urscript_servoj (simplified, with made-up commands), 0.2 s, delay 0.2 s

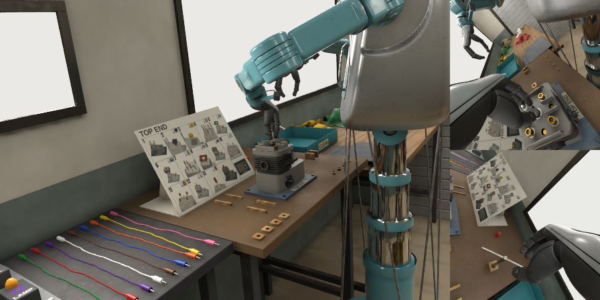R joints 15 62 -22 131 48 -69 28, 389 -270 273, 0 0 -100, 94 34 0, 29, tips 15 25 124, 21 69 125, 4 69 126. L joints 64 47 -88 107 92 -49 -44, 358 112 193, 0 1 -100, 9 100 1, 12, tips 16 -34 124, 23 -61 125, 6 -60 125. Torso joints 508. Base. Camera -13 1304 498, 40 -88 -26, -92 -39 -10
right: servoj([0.2609, 1.0893, -0.3872, 2.2846, 0.8434, -1.2100, 0.4919])
right: rq_move(177)
right: set_thumb([0.015, 0.025, 0.124])
right: set_index([0.021, 0.069, 0.125])
right: set_middle([0.004, 0.069, 0.126])
left: servoj([1.1218, 0.8137, -1.5402, 1.8619, 1.6041, -0.8596, -0.7747])
left: rq_move(224)
left: set_thumb([0.016, -0.034, 0.124])
left: set_index([0.023, -0.061, 0.125])
left: set_middle([0.006, -0.060, 0.125])
set_torso([0.508])
set_base([0.000, 0.000, 0.0000])

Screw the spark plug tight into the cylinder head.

right: servoj([0.2593, 1.0884, -0.3886, 2.2819, 0.8409, -1.2076, 0.4904])
right: set_thumb([0.015, 0.024, 0.124])
left: servoj([0.7261, 0.8518, -1.2017, 2.1542, 0.7317, -0.9878, 0.3627])
left: rq_move(220)
left: set_thumb([0.016, -0.033, 0.124])
left: set_index([0.023, -0.062, 0.126])
set_torso([0.509])
